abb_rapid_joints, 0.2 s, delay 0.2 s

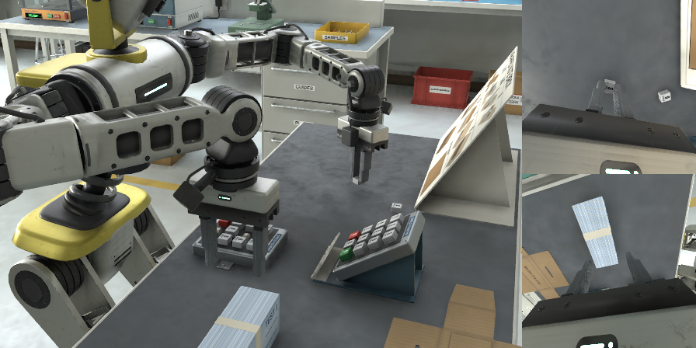R joints 115 61 -107 121 -77 89 -33, 369 -241 142, 0 0 -100, -100 0 0, 60. L joints 79 70 -86 108 -95 86 -86, 408 330 36, 0 0 -100, 82 -57 0, 18. Torso joints 355. Base. Camera 670 -878 588, -35 84 -41, 93 38 -1
T_ROB_R: MoveAbsJ [115.0,61.3,-106.6,120.5,-77.1,88.7,-32.6], vmax, fine, tool0;
T_ROB_R: g_MoveTo 59.8;
T_ROB_L: MoveAbsJ [79.3,69.5,-85.6,108.0,-95.1,85.7,-86.5], vmax, fine, tool0;
T_ROB_L: g_MoveTo 17.8;
Set_torso [355.4];
Set_base [0.0,0.0,0.0];

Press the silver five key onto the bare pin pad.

T_ROB_R: MoveAbsJ [115.2,61.3,-106.5,120.5,-76.9,88.8,-32.6], vmax, fine, tool0;
T_ROB_L: MoveAbsJ [84.7,62.4,-86.8,121.3,-92.7,90.0,-56.3], vmax, fine, tool0;
T_ROB_L: g_MoveTo 0.0;
Set_torso [354.2];
